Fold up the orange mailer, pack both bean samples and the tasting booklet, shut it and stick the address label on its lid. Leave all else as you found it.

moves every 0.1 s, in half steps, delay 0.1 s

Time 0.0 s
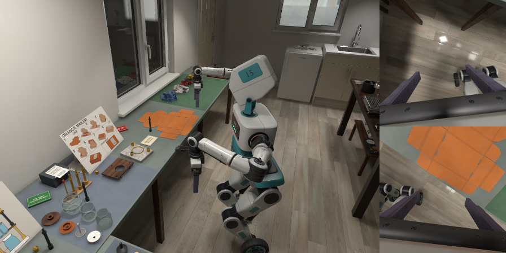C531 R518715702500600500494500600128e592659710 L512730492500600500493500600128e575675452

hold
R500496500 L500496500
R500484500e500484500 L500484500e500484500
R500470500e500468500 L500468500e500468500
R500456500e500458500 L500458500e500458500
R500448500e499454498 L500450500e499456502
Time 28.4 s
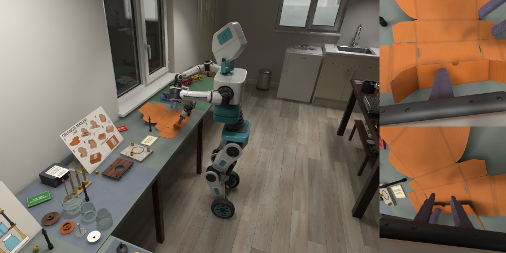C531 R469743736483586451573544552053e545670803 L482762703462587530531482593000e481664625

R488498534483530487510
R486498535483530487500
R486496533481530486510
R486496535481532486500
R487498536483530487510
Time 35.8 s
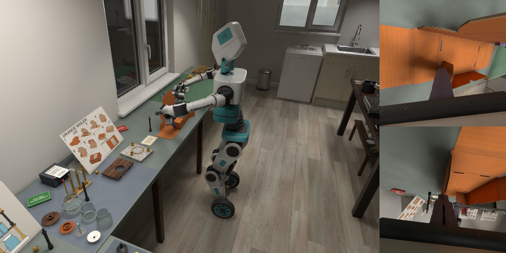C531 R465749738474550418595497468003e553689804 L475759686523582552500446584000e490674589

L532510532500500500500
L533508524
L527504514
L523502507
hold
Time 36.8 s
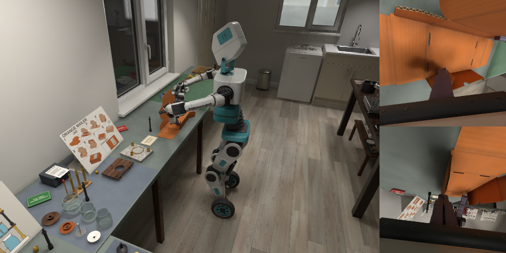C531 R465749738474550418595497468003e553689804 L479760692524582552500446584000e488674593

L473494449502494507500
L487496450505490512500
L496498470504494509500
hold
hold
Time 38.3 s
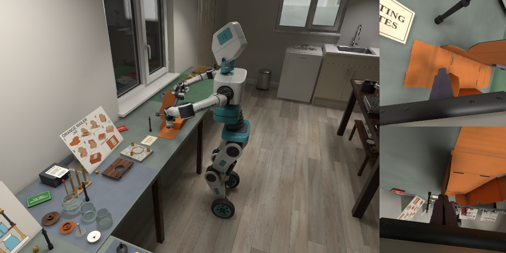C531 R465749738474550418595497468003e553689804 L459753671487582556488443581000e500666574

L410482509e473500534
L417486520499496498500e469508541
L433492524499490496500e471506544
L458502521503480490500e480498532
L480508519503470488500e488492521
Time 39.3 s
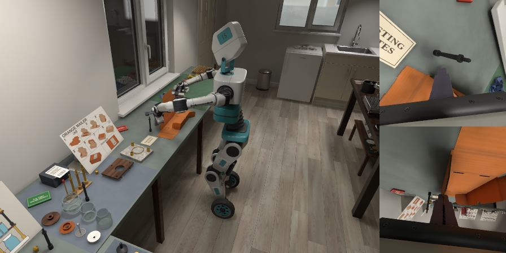C531 R465749738474550418595497468003e553689804 L437753680480583552453445569000e490666589

L498516522503470484500
L498518522503470484500
L498518522503468484500
L498516522502468486500
L499516518503472488500e495506517
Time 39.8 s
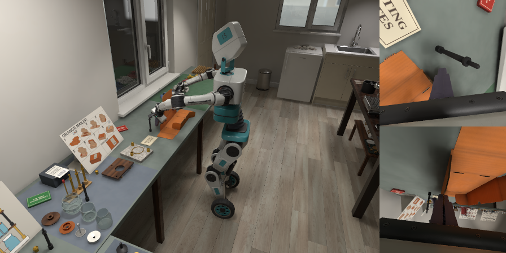C531 R465749738474550418595497468003e553689804 L437757686477585548428452550000e486664597

L506510502508492500500
L513504483513514514500
L515500475512524522500
L519502476510526524500e522520444
R506524500 L521502483500526521500e519520457
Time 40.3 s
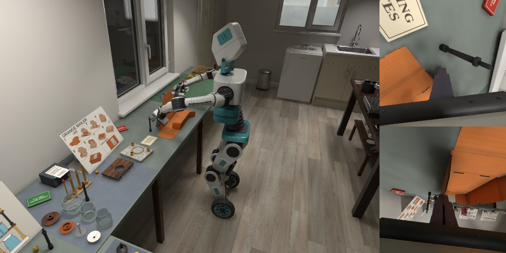C531 R465749738474550418595497468003e553689804 L440759685472578556432443546000e489668589

L524504490490526520500e511506478
L526504495484526520500
L528502496482526520500
L529504494482526520500
L527504493482526518500
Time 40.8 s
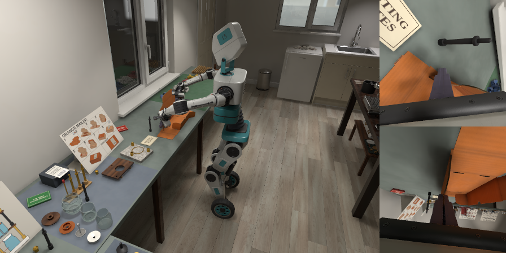C531 R466749738474550418595497468003e553689804 L447759682471579554458439567000e491667586

L522502496485526514500e500494500
L516500501486524511500e500502500
L516502503487524509500
L517504505487524509500
L515502504487522509500
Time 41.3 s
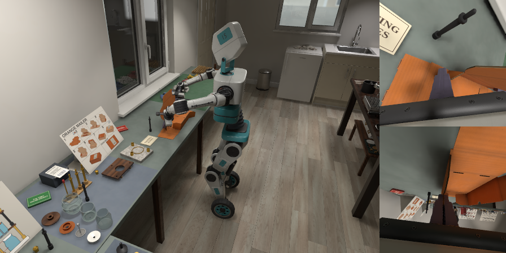C531 R466749738474550418595497469003e552689804 L452760682473582550481444581000e491667586

L515502504487524509500e495494509
L518502509487528509500e495502509
L520500516488530507500
L522500519488530505500
L521500521488530505500
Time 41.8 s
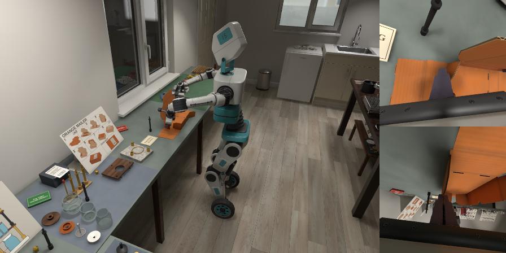C531 R466749738475550417595497469003e552689804 L458760684478586546510456589000e488664591

L521502529490524505500
L518502539493514504500
L512500545496508501500
L504500545496506501500
L496502543498506501500
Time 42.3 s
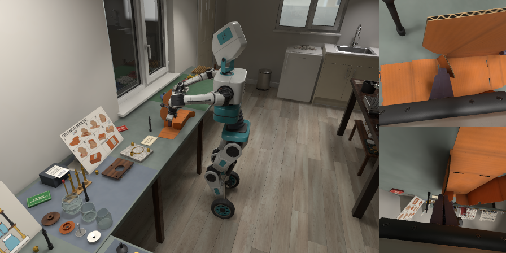C531 R466749738475551417595497469003e552689804 L462760693482589542526463589000e485663600

L487502536498504501500
L483502529498504501500
L483500524
L488500513500502500500
L496500501
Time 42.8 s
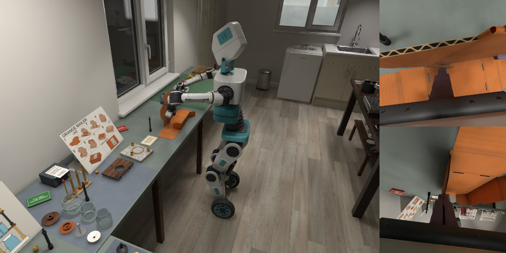C531 R466749738475551418595497469003e552689804 L459760702483590540530466589000e483663610

L507500481502498501500
L519500464504494499500
L514500452505492497500e513492450
L501502446505492497500
L486502442508482494500
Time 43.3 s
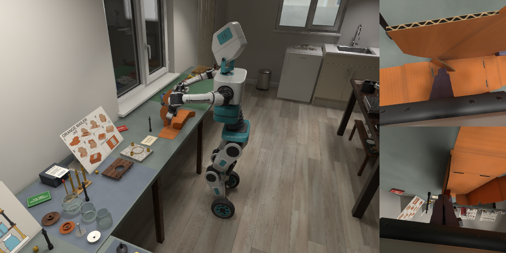C531 R466749738474551418595497469003e552689804 L462759695482589542527463589000e484662602

L472502438512472493500
L460496428507480496500e531512430
L457490419e534506435
L463490420494502498500e530500448
L475498428488506497500e523496465
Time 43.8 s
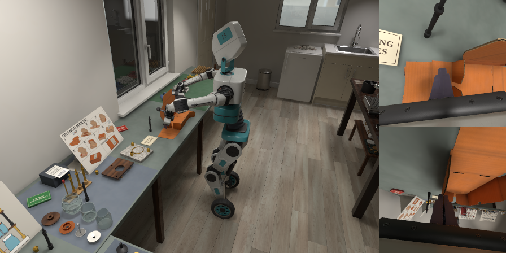C531 R466749738474551418595497469003e552688804 L453758674479587544512457590000e494664581

L489504445481508494500e507486492
L498506458471512492500
L502506465467514492500
L504510464467514492500
L506508464467512492500
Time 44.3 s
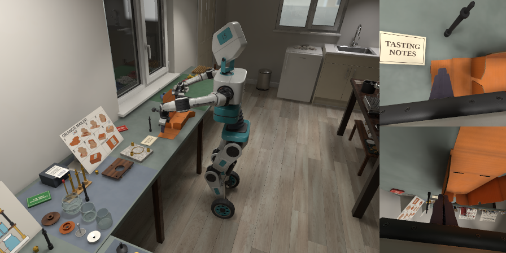C531 R466749738474551418595497469003e552689804 L452759661487595528519474595000e493661583

L508508465467512492500
L506508464467514492500
L506512466469512491500e483502537
L503526474477508493500e486522525
L503540484487506496500
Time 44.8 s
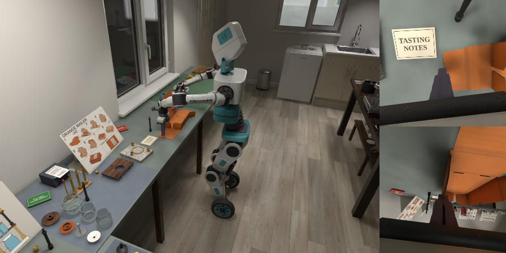C531 R466749738474551418595497469003e552689804 L454761651497600499530502595000e488659593

L500530492
L498510499
hold
hold
hold
L506508500500498500500
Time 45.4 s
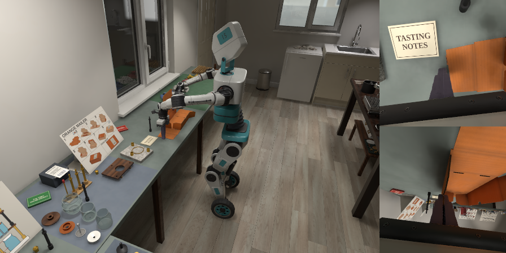C531 R466749738474551418595497469003e552689804 L454766649498600494532507594000e487663596

L512514501
L511512512500498500500
L510506522
L510506522
L507504512
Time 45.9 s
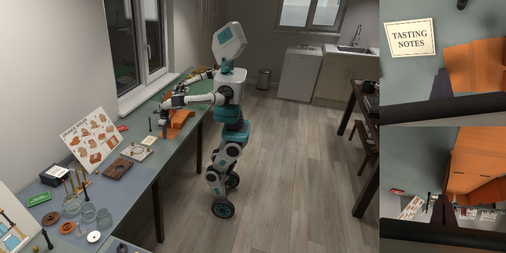C531 R466749738474551418595497469003e552689804 L456767650497600492530508595000e486663597

L507494512
L506484514
L502472515
L501466517
L502464521507500498500
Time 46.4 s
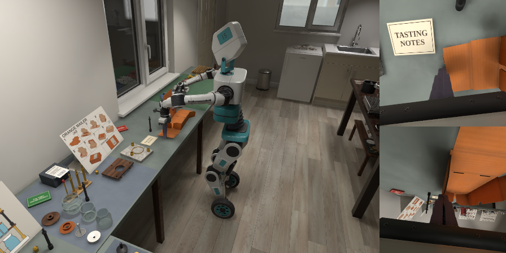C531 R466749738475551418595497469003e552689804 L457762651498600492530508595000e487661596

L503462524511500497500
L505462526518502495500
L506466529523502494500
L508476531525502493500
L509486534528500491500
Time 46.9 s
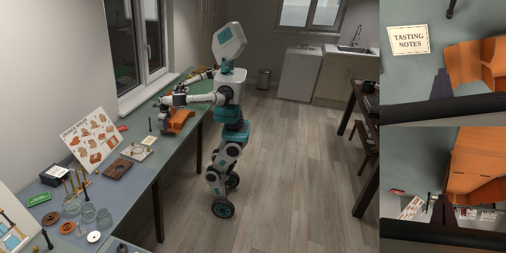C531 R466749738475551418595497469003e552689804 L459753657502600507531493595000e489659590

L510496536530500490500
L511504541532500489500
L510520538530500490500
L508534529523500492500e502530494
L505542518507500498500e496516507
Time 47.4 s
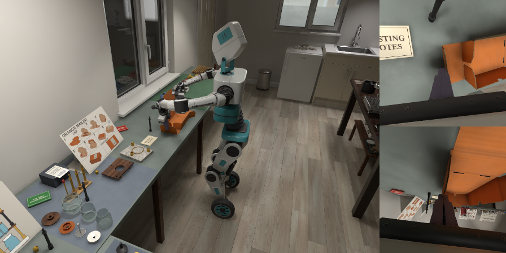C531 R466749738475551418595497469003e552689804 L461755665510595530529468590000e492665585

L504548509495502503500e487512523
L501548504489502503500
L501546504489500503500
L505530512493500502500
L505510518
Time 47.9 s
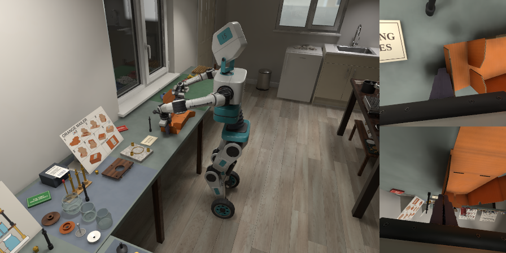C531 R466749738475551418595497469003e552689804 L462767667509596525530473592000e489669590

L505494518
L505482518504500499500
L506472523510500503500
L505468526515498506500
L508468536517496507500
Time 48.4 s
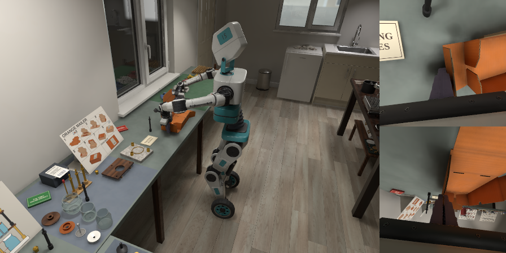C531 R466749739475551418595497469003e552689804 L463763669506596527529472591000e489667590

L511468543516496509500
L514470552514498508500
L515476556511498505500e495484511
L515482550505498504500
L512486543
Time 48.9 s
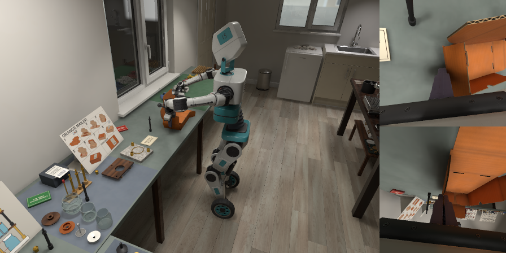C531 R466749739475551418595497469003e553689804 L466755680498593537529465589000e490664588

L509494528
hold
hold
hold
hold
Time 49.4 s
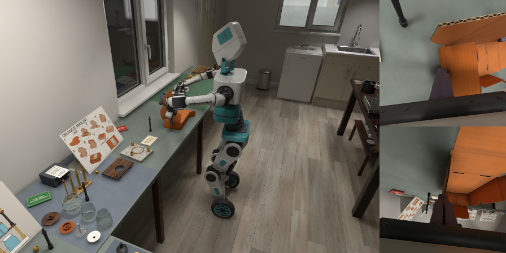C531 R466749739475551418595497469003e552689804 L468754684497593537529465589000e488663592

L495496488514500496530
L490488476526500491540
L492476483519500493540
L498468501507500498540
L504476516502500501529
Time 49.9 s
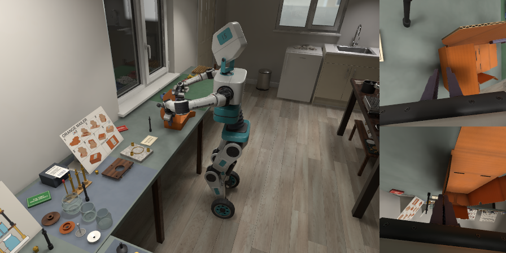C531 R466749738475551418595497469003e552689804 L467749681501587549527453584040e493665583

L507494521
L506510523
L505520524496500501497
L505522524489500503500
L506520523484500504500
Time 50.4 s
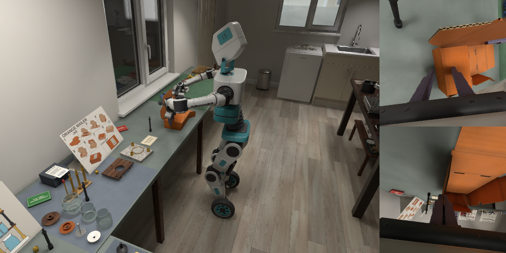C531 R466749738475552418595497469003e552689804 L468750687500588547527455585050e491665587

L507520519480500505500
L505518512477500508500e479476558
L501520504477500508500e483476558
L500522500482500505496
L499526498486500504500
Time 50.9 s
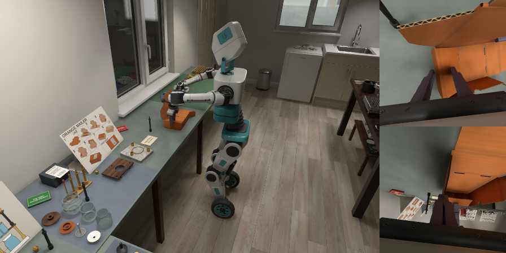C531 R466749738475552418595497469003e552689804 L470755690495596529530474592043e484660603

L497526497489500503495
L497528495486500504500
L498528493482500505491
L496526493479500507500
L496524493479500507492
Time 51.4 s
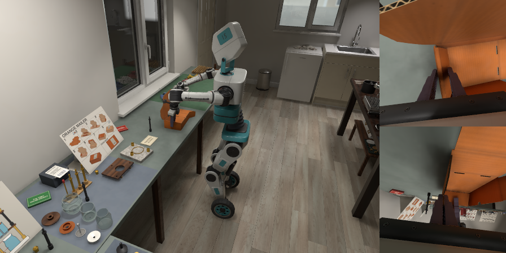C531 R466749738475552418595497469003e552689804 L469760690491598517530486594030e483660610

L496518493477500508500
L496518491475500507490
L495514488489500503490
L495512488504502499490
L495508488509502496490
